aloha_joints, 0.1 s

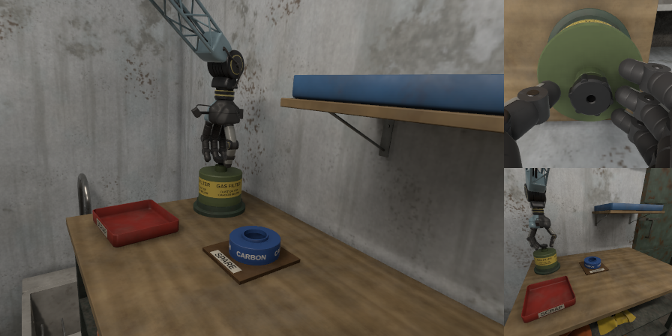R joints -11 55 6 68 -5 57 -67, 878 200 171, 0 0 -100, 11 99 0, 58, tips 0 -41 176, 30 39 178, 0 40 178, -30 39 178. Torso joints 592. Camera 360 -614 379, 60 76 -24, 79 -61 6
[-0.186, 0.961, 0.099, 1.189, -0.095, 0.999, -1.162, 0.38, 0.000, -0.041, 0.176, 0.030, 0.039, 0.178, 0.000, 0.040, 0.178, -0.030, 0.039, 0.178, 0.592]

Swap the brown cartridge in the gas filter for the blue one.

[-0.241, 0.958, 0.001, 1.191, -0.002, 0.998, -0.768, 0.38, 0.000, -0.042, 0.176, 0.030, 0.039, 0.178, 0.000, 0.040, 0.178, -0.030, 0.039, 0.178, 0.592]
